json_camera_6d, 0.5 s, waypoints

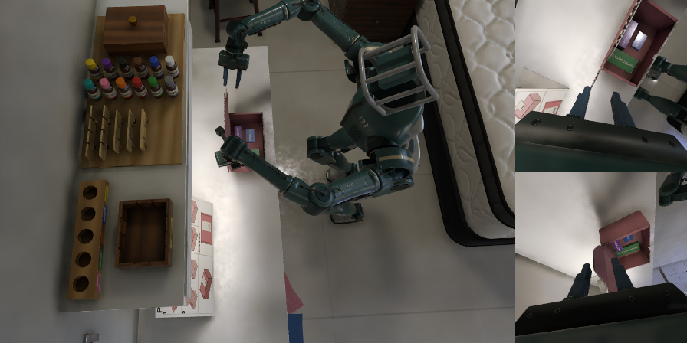R -103 -345 1545, -13 78 61, 98 21 -6, 37. L -89 -37 1395, -7 16 98, 96 -27 11, 38. Base. Camera 1514, 1 -35 -93
{"right": {"position": [-0.103, -0.345, 1.545], "rotation": [0.173, -0.584, 0.793, 0.976, 0.210, -0.058], "gripper": 0.037}, "left": {"position": [-0.089, -0.037, 1.395], "rotation": [-0.288, -0.948, 0.136, 0.955, -0.273, 0.114], "gripper": 0.038}, "base": [0.000, 0.000, 0.000]}

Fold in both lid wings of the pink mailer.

{"right": {"position": [-0.113, -0.344, 1.546], "rotation": [0.173, -0.584, 0.793, 0.976, 0.210, -0.058], "gripper": 0.037}, "left": {"position": [-0.101, -0.036, 1.395], "rotation": [-0.286, -0.948, 0.140, 0.955, -0.271, 0.121], "gripper": 0.038}, "base": [0.000, 0.000, 0.000]}
